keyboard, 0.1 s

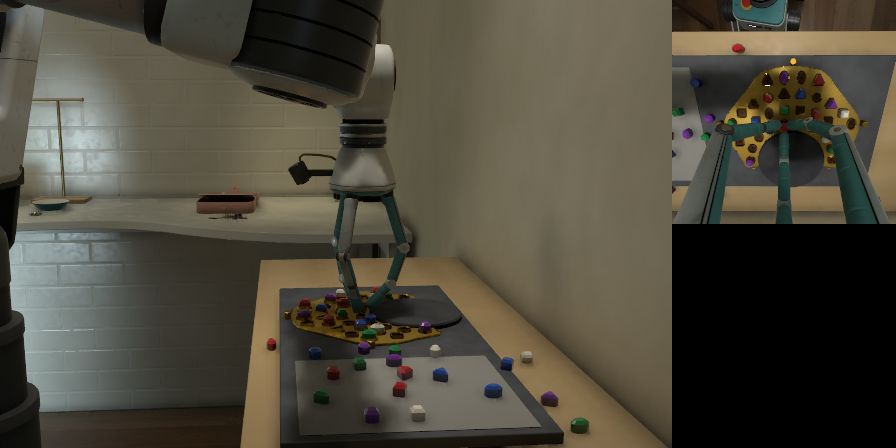R 34 262 900, 0 100 0, 43 0 90, 10, tips 0 -11 199, 9 6 199, -10 6 200. Base. Camera 301, 0 17 98, 100 0 0

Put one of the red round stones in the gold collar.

> f2 x10 thumb 0 -3 1 index 4 2 1 middle -3 2 1
